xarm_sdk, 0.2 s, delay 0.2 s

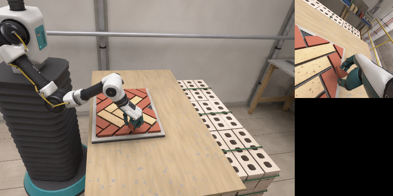R 563 -277 981, -9 1 -100, 99 -5 -9, 27, tips 15 24 125, 24 65 126, 6 65 125, -10 42 57, -22 41 51. Base. Camera 597 -971 1616, 3 82 -57, 100 2 8
arm.set_servo_cartesian([563.4, -277.1, 980.9, -174.8, -0.3, 87.3])
arm.set_gripper_position(236)
arm.move_thumb(15.4, 23.6, 124.8)
arm.move_index(24.3, 65.2, 125.8)
arm.move_middle(6.4, 65.3, 125.5)
arm.move_ring(-10.4, 42.2, 56.6)
arm.move_little(-21.8, 41.0, 51.5)
base.move(0.0, 0.0, 0.0)

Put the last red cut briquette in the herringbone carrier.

arm.set_servo_cartesian([603.3, -185.6, 981.0, -171.2, -0.6, 93.7])
arm.set_gripper_position(108)
arm.move_thumb(16.3, 34.0, 122.8)
arm.move_index(23.6, 60.4, 124.7)
arm.move_middle(6.2, 60.6, 123.7)
arm.move_ring(-10.7, 42.4, 56.2)
arm.move_little(-21.2, 40.5, 52.3)
